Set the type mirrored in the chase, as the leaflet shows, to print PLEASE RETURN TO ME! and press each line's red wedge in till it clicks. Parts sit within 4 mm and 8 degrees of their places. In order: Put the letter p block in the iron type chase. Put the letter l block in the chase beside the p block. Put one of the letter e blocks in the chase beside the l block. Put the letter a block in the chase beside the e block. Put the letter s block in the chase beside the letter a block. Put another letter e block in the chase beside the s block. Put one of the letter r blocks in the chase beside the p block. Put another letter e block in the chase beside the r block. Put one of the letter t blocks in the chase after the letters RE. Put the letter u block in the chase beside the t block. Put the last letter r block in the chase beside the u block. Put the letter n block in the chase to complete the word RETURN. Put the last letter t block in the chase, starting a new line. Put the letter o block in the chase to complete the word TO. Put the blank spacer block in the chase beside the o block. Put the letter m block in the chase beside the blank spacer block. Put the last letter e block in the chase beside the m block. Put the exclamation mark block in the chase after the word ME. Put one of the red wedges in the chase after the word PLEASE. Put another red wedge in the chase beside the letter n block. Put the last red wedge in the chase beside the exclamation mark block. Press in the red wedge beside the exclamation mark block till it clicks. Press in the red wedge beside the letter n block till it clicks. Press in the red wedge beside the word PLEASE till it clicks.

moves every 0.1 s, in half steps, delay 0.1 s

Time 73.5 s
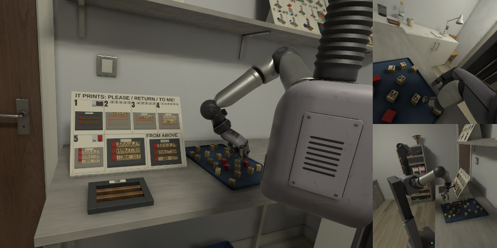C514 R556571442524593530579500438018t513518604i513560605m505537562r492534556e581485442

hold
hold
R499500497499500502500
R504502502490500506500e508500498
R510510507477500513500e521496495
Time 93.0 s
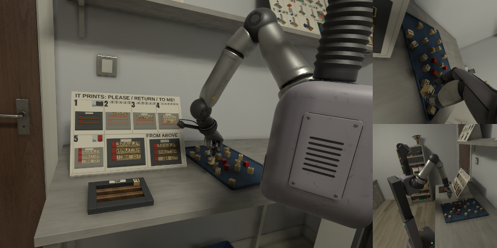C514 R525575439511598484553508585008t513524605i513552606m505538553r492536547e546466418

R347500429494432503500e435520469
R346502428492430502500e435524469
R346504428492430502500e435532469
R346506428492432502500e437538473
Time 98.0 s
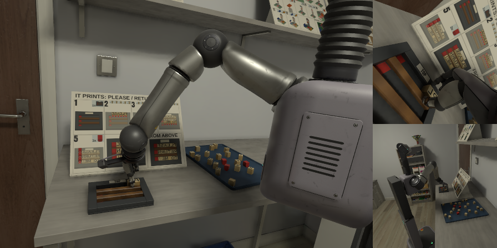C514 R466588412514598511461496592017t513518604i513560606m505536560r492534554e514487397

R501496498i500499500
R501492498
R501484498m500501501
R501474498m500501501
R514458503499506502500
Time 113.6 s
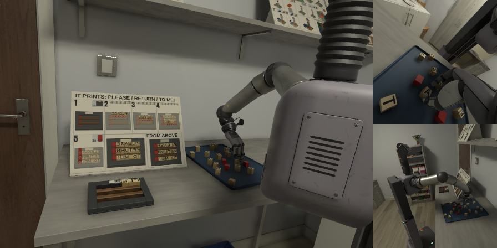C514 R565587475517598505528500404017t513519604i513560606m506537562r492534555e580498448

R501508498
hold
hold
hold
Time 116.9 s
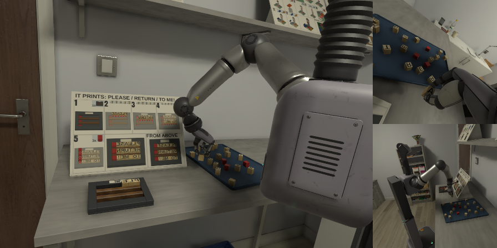C514 R519575447492598517599507510008t513524604i513552606m506538552r491536547e549478432

R409498442497420505500
R409500442497420505500
R408500443498420504500
R408500443498420504500
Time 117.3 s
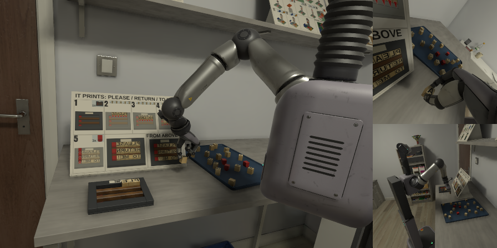C514 R502575437482598508582510556008t513524604i513552606m506538552r491536547e541477427

R408500443497420505500
R408502443495420504500
R408502443495420504500
R406502442496420503500
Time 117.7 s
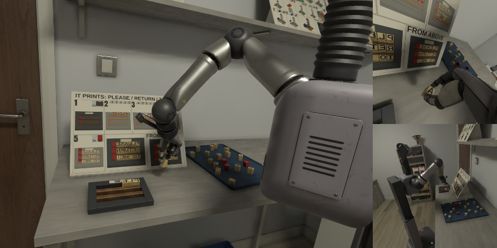C514 R484576425479598495540513591008t513524604i513552606m506538552r491536547e534478422

R406506442496420503500
R407508445495420502500
R412510448495426502500
R421510453496432503500
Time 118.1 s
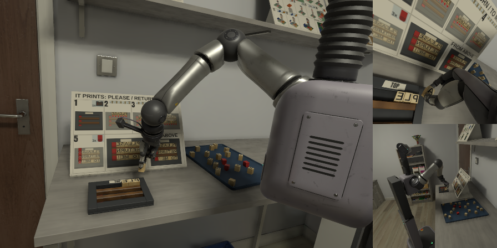C514 R469577416484597484499516599008t513524604i513552606m506538552r491536547e529482420

R435512460497444501500
R447516467497454501500
R466512479497472501500
R482508490499486502500
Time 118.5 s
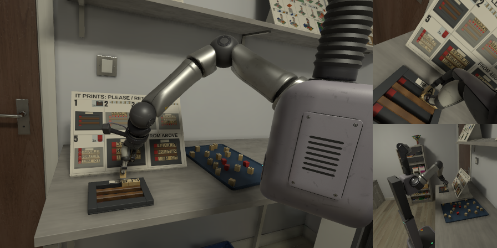C514 R458580409490597478466518592008t513524604i513552606m506538552r491536547e525487419

hold
hold
hold
hold
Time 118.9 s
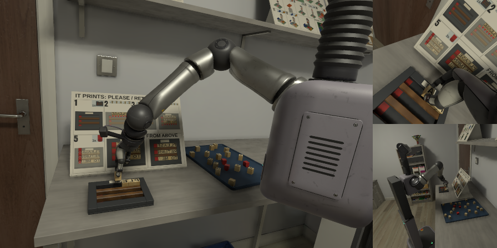C514 R456581409490597477462518591008t513524604i513552606m506538552r491536547e525487419

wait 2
R501506498503502499500
R500514500504504500500
R500520500504504500500
R500520500
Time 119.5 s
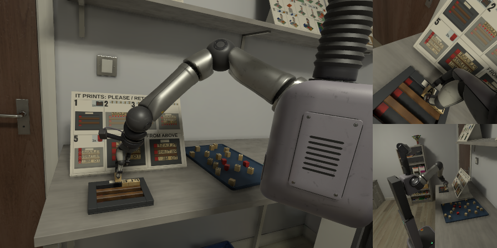C514 R456583409490597479464516592008t513524604i513552606m506538552r491536547e524488418

R503518499
R502514501
R502510501504500502500
R500508500508500502500
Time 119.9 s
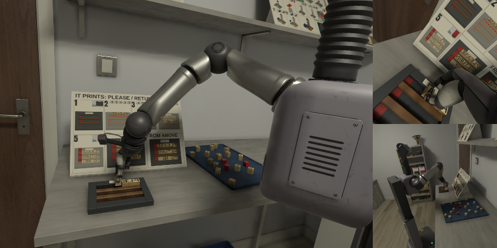C514 R456586410490597480464515592008t513524604i513552606m506538552r491536547e523490418

R505510496515500506500
R507512492522500510500
R507512492522500510500
R504508493519500508500t502511497
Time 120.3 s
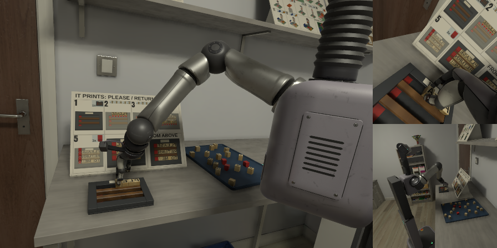C514 R457588409485598492464502593008t513524604i513551606m506538552r491536547e520490413

R502504496
R502502496
hold
hold
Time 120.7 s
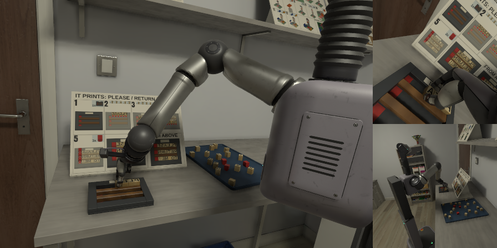C514 R457589409483599495464499593008t514524604i513551606m506538552r491536547e518490411

hold
hold
hold
R503500499
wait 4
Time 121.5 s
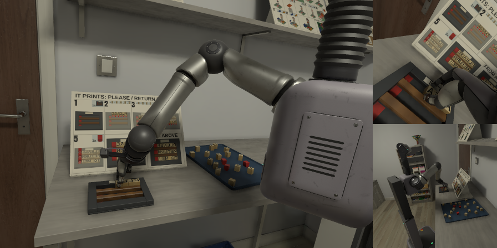C514 R457589409483598495464499593008t514524604i513551606m506538552r491536547e519490412

hold
Rt501508498i501492497
Rt500503499i500497499
Rt500499500i500501500
R501500498t500498500i500502500
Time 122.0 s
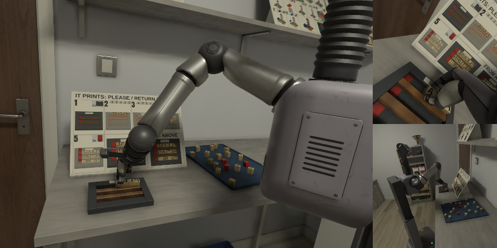C514 R458589409483599495464499593010t513522604i513552605m506538552r491536547e519490412

Rt500497500i500504500
Rt500496500i500505500
hold
Rt500499500i500504500
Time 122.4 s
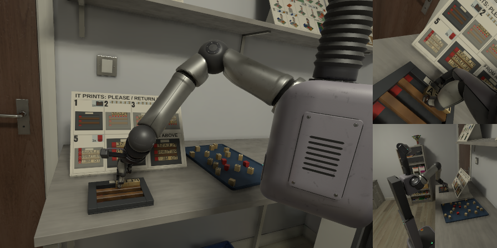C514 R458589409483599495464499593015t513519604i513555605m506538552r491536547e519490412

Rt500501500i499504501
R501500498
R502498496
R502496496t500501500i500502500
R501490498
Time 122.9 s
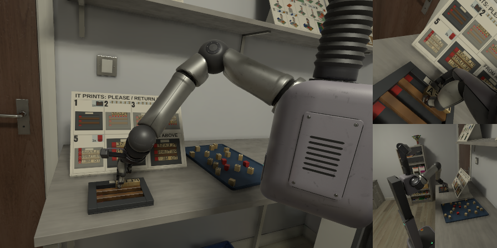C514 R458589409484599495464499593016t513520604i513558606m506538552r491536547e519490411

R501480498
R506470501i500501500m500499504r500499504
R536464517502498496500m500498506r501498505
R571464536502496492500t499499500m500499506r501498506e548446524
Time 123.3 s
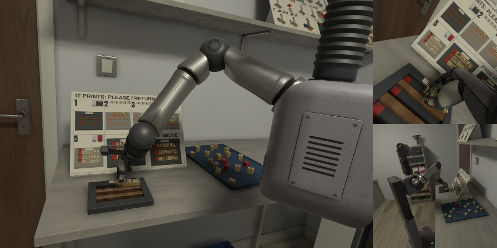C514 R458585409484599495464499593015t514520604i513559606m506537554r491535548e521486412

R607468558504496488500m499500506r500499505
R627474571503494486500r500500504
R636480580504494484500i500499499m500500503
R636482585505494482500m500500502
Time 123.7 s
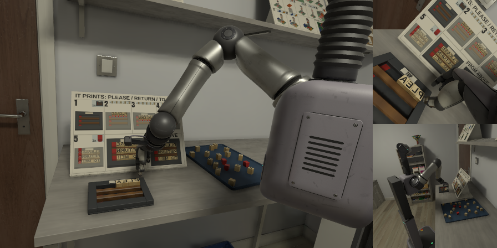C514 R480579422492600497460499592016t513519604i513560606m505537561r492534555e535476420

R633486590508494481500i500499500
R631486594508494481500
R629488597508492481500
R625490602508492481500
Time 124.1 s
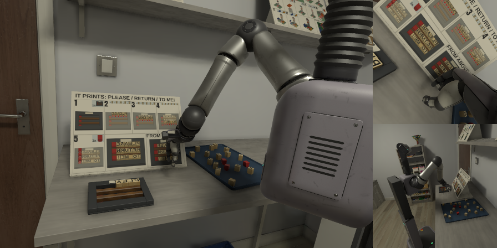C514 R501577437501600501457500590016t513519604i513559605m505536562r492534555e552470427

R620492606508492481500e595484517
R618492609510492482500
R615492612510492482500
R612492617510492481500
